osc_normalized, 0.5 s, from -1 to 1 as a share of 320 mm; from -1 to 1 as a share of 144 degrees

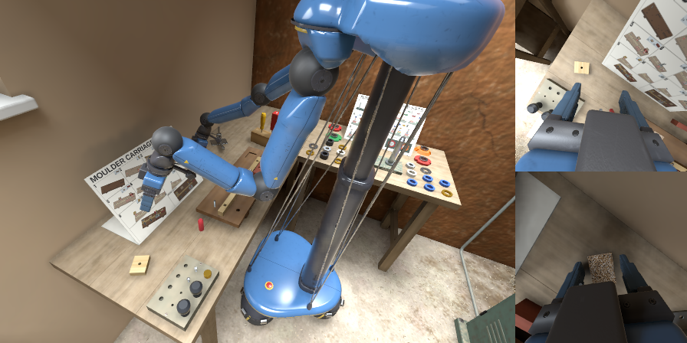R 667 -75 21, 24 24 -94, 72 -70 0, 66. L 451 441 262, 34 15 -93, 40 -92 0, 72. Base. Camera -20 810 814, 26 -73 -63, -92 -40 8

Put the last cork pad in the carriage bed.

[0.000, -0.001, 0.000, 0.000, 0.000, 0.000, 0.40, 0.000, 0.000, 0.000, 0.000, 0.000, 0.000, -0.52, 0.000, 0.000, 0.000]
